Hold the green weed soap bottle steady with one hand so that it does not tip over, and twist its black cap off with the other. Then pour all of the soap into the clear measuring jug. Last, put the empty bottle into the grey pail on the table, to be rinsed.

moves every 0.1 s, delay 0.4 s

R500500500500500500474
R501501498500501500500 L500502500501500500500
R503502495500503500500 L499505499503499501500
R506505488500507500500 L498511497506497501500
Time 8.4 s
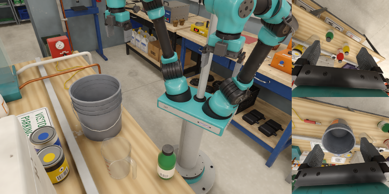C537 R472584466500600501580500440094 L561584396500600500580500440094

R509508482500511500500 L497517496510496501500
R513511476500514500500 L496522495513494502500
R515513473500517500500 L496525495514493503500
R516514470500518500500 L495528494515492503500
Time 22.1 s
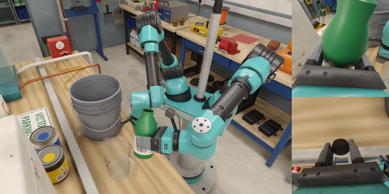C537 R494690420500600500438500578042 L493628365405515528531541586071

R500503500 L471516487486497505500
L473529488488498505500
L474538488489498504500
L475541489489498504500
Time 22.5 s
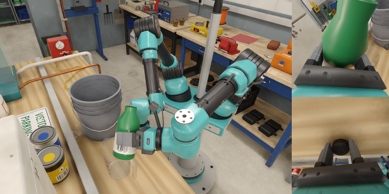C537 R494696420500600500438500578042 L478624359403513521524562575071

L479538490490498504500
L482534492491498503500
L488523494494499502500
L493514496496500501500
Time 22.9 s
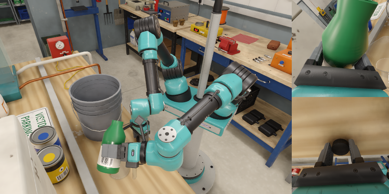C537 R494696420500600500438500578042 L467638354402510516518575563071

L497507498
hold
hold
R500502500500500500526
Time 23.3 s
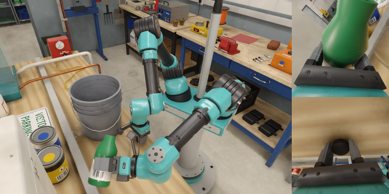C537 R494696420500600500438500578042 L461648351401508514514581556071

L500499500
hold
hold
hold
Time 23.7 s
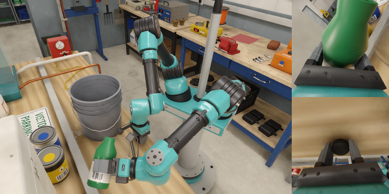C537 R494696420500600500438500578042 L461650351401508514514582556071

hold
hold
hold
R500499500
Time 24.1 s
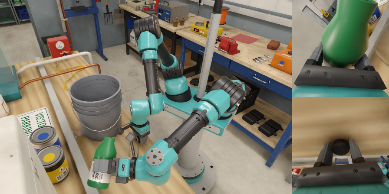C537 R494697420500600500438500578049 L461650351401508514514582556071

R500495500 L500501499497500501500
R500490500 L499502498494500502500
R500483500 L499504497490500503500
R500475500500500500497 L499505496486500503500
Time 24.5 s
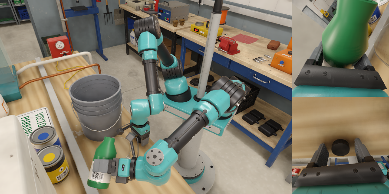C537 R494697420500600500438500578068 L461650351401508514514582556071

R500466500 L499504496486499504500
R500459500 L499502498487500504500
R500452500 L500501499489500503500
R500449500 L500499499491500502500
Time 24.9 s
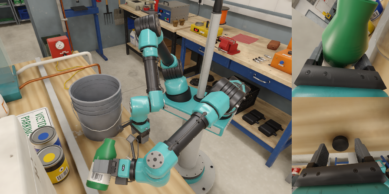C537 R494691420500600500438500578067 L460651350401507513512588546071

R500447501 L500497499492500502500
R500447501 L500497499492500502500
R499447501 L500497500493500502500
R496449503500501500500 L500498500494500501500
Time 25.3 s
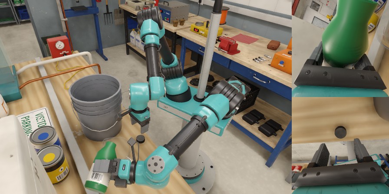C537 R494669420500600500438500578065 L460652349401504511507596527071

R493451506499503500500 L500497500495500501500
R489452508499504501500 L500497500496500501500
R484454512499505501500 L500497500496500502500
R481455515498507501500 L500497500495500502500
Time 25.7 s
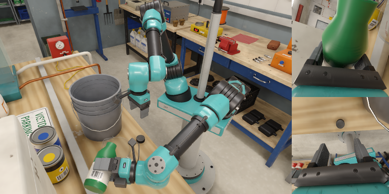C537 R494649420500600500438500578065 L460651349401503511504598518071

R477457518497508502500 L500498500495500501500
R475459520497508502500 L500497501495500501500
R474459521497509502500 L500497501495500501500
R474459520498509502500 L500497501496500501500
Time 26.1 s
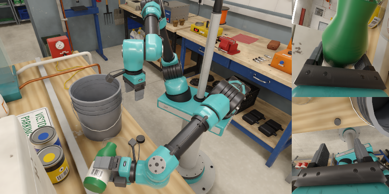C537 R488628424499600498443501582065 L460650349401501511502599511071

R474459520498509501500 L500497501496500501500
R474459520497509501500 L500497500495500502500
R473458521497509502500 L500497501495500502500
R473459521497509502500 L501498501495500501500
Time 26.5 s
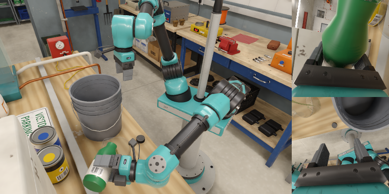C537 R477610433495600493455504589065 L460649349401501511501600503071

R476462519498509502500 L501497501494500501500
R479466517498508502500 L500497501494500502500
R482472514498506501500 L500497501494500502500
R485477512499505501500 L500496502493500502500
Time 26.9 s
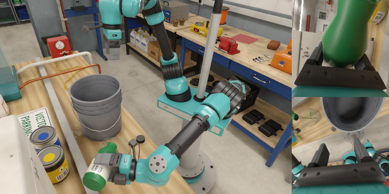C537 R466591442492599490467507594065 L460648349401499511499600496071

R490485507499503501500 L501496502492500502500
R495491504499502501500 L501495503492500502500
R498496502 L501494504491500502500
L501494505490500502500
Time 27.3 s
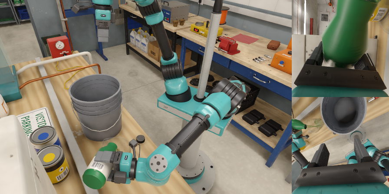C537 R456576449489599488478510597065 L460647350401498511496599485071

L501493505489500503500
L502491506489500503500
L502490507488500503500
R500500500 L502490508487501503500
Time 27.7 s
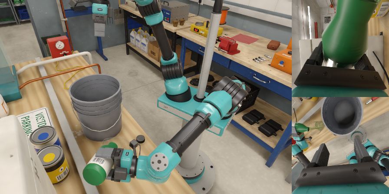C537 R455574450488598487480510597065 L461645351401496511493596471071

L502490508487501503500
L502490508488500503500
L501493507491500503500
L501496505494500502500
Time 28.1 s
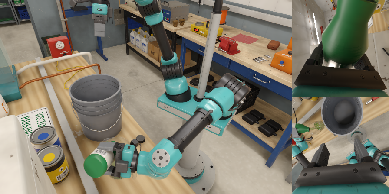C537 R455574450488598487480510597065 L461641354401494512489589457071

L501498502
hold
hold
hold
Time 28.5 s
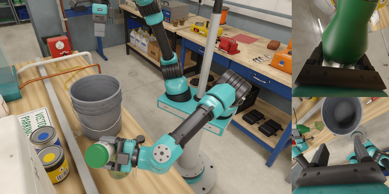C537 R455574450488598487480510597065 L462638357401492514485581443070

hold
hold
hold
hold
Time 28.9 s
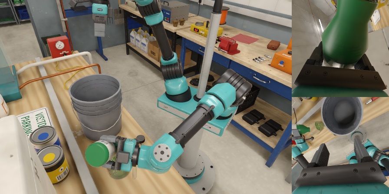C537 R455574450488598487480510597065 L462637357401491514485580442070

hold
hold
hold
hold
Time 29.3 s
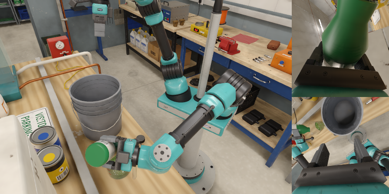C537 R455574450488598487480510597065 L462637357401492514485580442070

hold
hold
hold
L500501498502500499500
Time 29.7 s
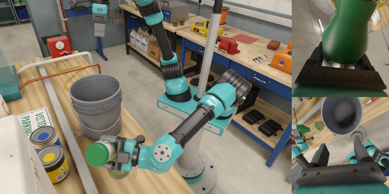C537 R455574450488598487480510597065 L462637357401492514485580442070

L499502497505500499500
L498504494508500498500
L498506492512500497500
L498508490515500496500
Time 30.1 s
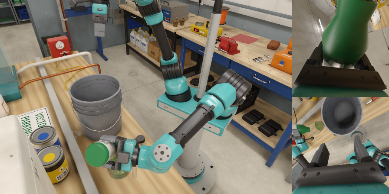C537 R455574450488598487480510597065 L462637357401492514485580442070

L497509490517500496500
L497508490518499495500
L498507491519499495500
L498505493518500496500
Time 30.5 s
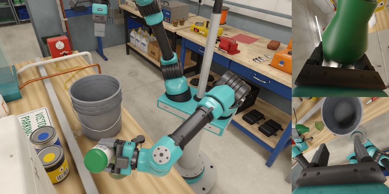C537 R455574450488598487480510597065 L461639354401493513488588455070

L498503496518500496500
L498496502518500495500
L498489509518500495500
L497480519516500496500
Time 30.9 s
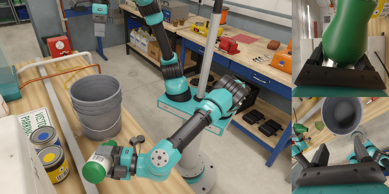C537 R455574450488598487480510597065 L460643350401497511495598481070

L496472527515501497500
L495465534515501497500
L495463537515501497500
L494462539515501497500
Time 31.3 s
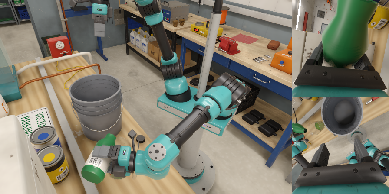C537 R455574450488598487480510597065 L459640352401501511502600507070

L494464540516501497500
L494470541516501497500
L494477542516501497500
L493484545517501496500
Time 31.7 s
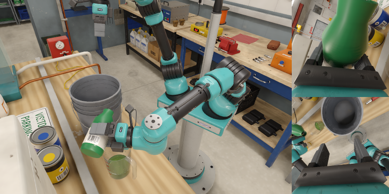C537 R455574450488598487480510597065 L457623369401503513507594533070

L493489546518501496500
L493492547519501496500
L494493547519501496500
L493493548518502497500
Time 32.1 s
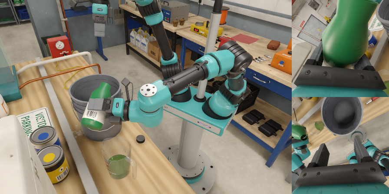C537 R455574450488598487480510597065 L455613385401504514511585552070

L493495547518502497500
L493497547519501496500
L494498547518501496500
L494501547518501496500
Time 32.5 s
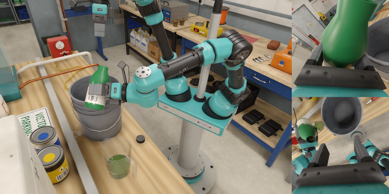C537 R455574450488598487480510597065 L452610406402506517516566574070

L493502546518501496500
L494502542517501497500
L495502535514501498500
L497501526510501498500
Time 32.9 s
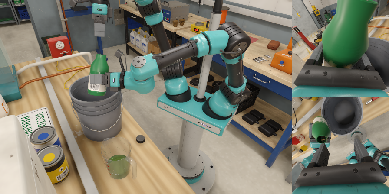C537 R455574450488598487480510597065 L449609427402506520521542588070

L498501516506501499500
L499500507
L499501502501500500500
L500500500
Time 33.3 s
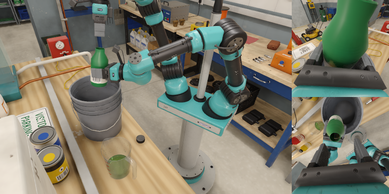C537 R455574450488598487480510597065 L447610444403505523523519595070

hold
R500501499500500500489
R499509497
R498517495
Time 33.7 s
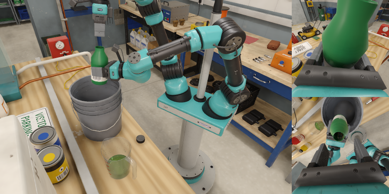C537 R455574450488598487480510597065 L446610447403505523524515596070

R496525494
R496529493
R497524495
R499515497
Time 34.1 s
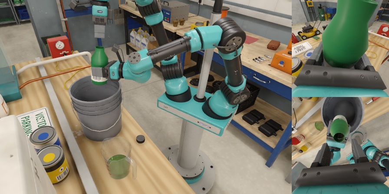C537 R454578449488598487480510597054 L446610446403505523524515596070

R499506499
hold
R500500500
R500500500500500500460
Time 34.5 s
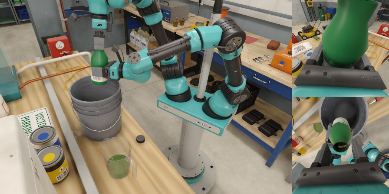C537 R453587447488598487480510597054 L446610446403505523524515596070

R500500500500500500460
R500500500500500500460
R500500500500500500460
R500500500500500500490
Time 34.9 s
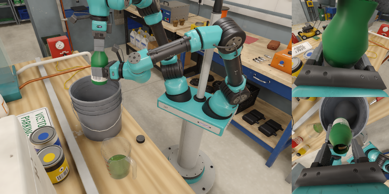C537 R453588447488598487480510597054 L446610446403505523524515596070

R500500500500500500490
R500500500500500500490
hold
hold
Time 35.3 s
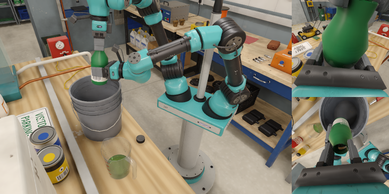C537 R453588447488598487480510597037 L446610446403505523524515596070

hold
hold
L500500500500500500524
hold
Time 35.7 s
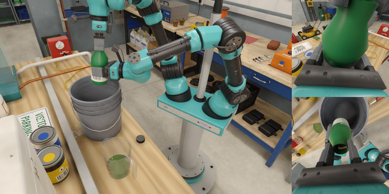C537 R453588447488598487480510597037 L446610446403505523524515596070

hold
hold
hold
hold
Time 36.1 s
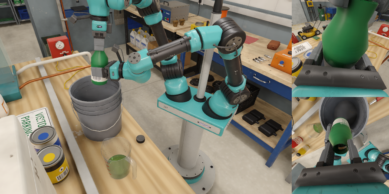C537 R453588447488598487480510597037 L446610446403505523524515596083

L504500499
L512500498
L524498494
L537496491
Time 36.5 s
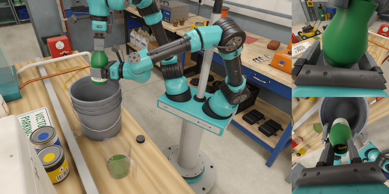C537 R453588447488598487480510597037 L446610446403505523524515596094

R500503500 L546494487
R500509500501500499500 L551491484
R499519501 L548488482
R499530501502500499500 L545486481
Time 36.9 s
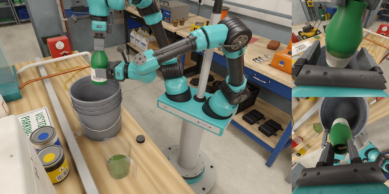C537 R453588447488598487480510597037 L454609445403505523524515596094

R498541501503500498500 L538487484
R498549500504500496500 L526491489
R497553500504500495500 L514494493
R497554497505500495500
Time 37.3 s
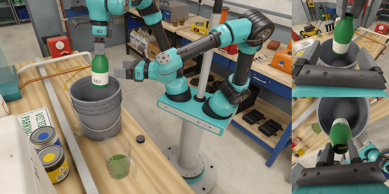C537 R452594447489599488480509598037 L475605438403505523523515596094

R497554497505500496500 L501500500
R498554497504500497500
R499552498502500498500
R499552499501500498500
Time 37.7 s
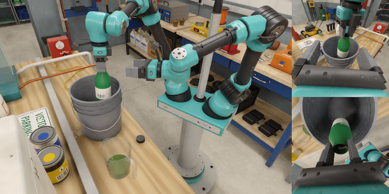C537 R451619447496600496480504598037 L485601433403505523524515596094

R499546500
R499541500
R500531500
R501522500
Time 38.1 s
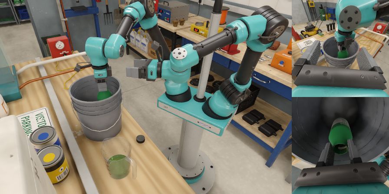C537 R451642446500600500480500598037 L485601433403505523524515596094

R500514500
R500508500
R500504500
hold
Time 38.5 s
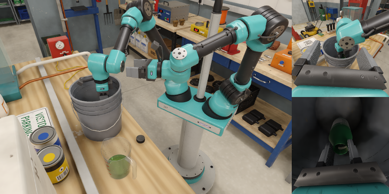C537 R451656446500600500480500598037 L485601433403505523524515596094

hold
R500503500500500500529
hold
hold
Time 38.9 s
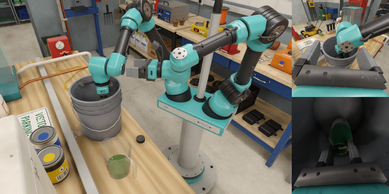C537 R451658446500600500481500598037 L485601433403505523524515596094

hold
hold
hold
R500495500
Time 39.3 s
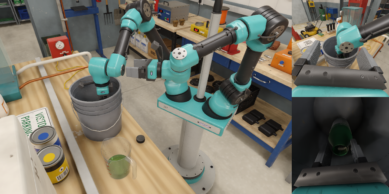C537 R451659446500600500481500598055 L485601433403505523524515596094

R500488500
R500475500
R500461500
R501452500
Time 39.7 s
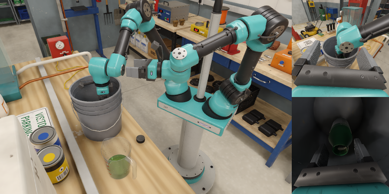C537 R451659446500600500481500598066 L485601433403505523524515596094

R501449501
R505448505
R511453511
R519460517
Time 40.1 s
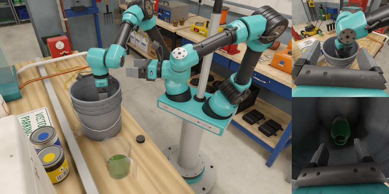C537 R451643446500600500481500598066 L485601433403505523524515596094

R525466523
R524474522
R517483516
R510491510
